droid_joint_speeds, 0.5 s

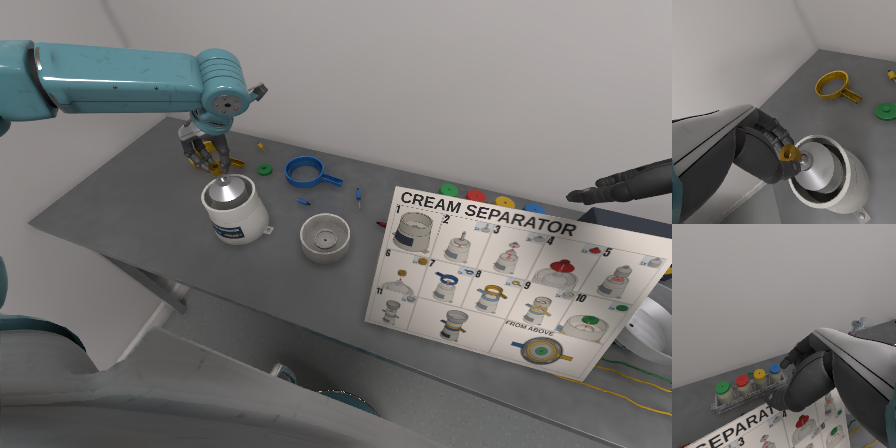R joints 54 46 -33 139 34 -108 110, 476 -213 334, 44 43 -79, 71 -71 0, 26, tips 15 19 124, 15 75 126, 7 44 74. L joints 106 59 -111 106 66 -103 135, 460 417 205, 0 0 -100, 0 -100 0, 22, tips 15 -27 124, 24 -64 125, 6 -64 125. Torso joints 343. Base. Head 20 53. Camera 126 25 591, 57 20 -80, 34 -94 0

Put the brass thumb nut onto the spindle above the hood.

[0.00, 0.00, 0.00, 0.00, 0.00, 0.00, 0.00, 0.74, 0.000, 0.000, 0.000, 0.000, 0.000, 0.000, 0.000, 0.000, 0.000, -0.08, -0.02, -0.01, -0.05, -0.04, 0.09, 0.01, 0.92, 0.000, 0.000, 0.000, 0.000, 0.000, 0.000, 0.000, 0.000, 0.000, 0.000, 0.000, 0.000, 0.000, 0.00, 0.00]
